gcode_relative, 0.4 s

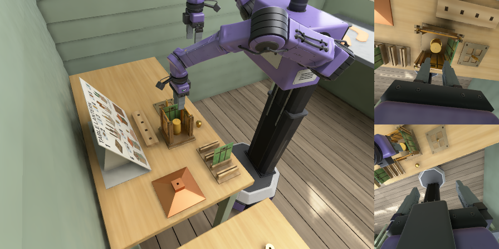R 395 -155 389, 0 0 -100, 0 -100 0, 94. L 508 6 191, 1 0 -100, 14 -99 0, 32. Base. Camera 708 697 806, -23 -66 -72, -95 31 2

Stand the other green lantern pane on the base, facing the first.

T1 G91 G1 X0.1 Y0.3 Z0.1
T2 G91 G1 X-43.3 Y85.4 Z2.2
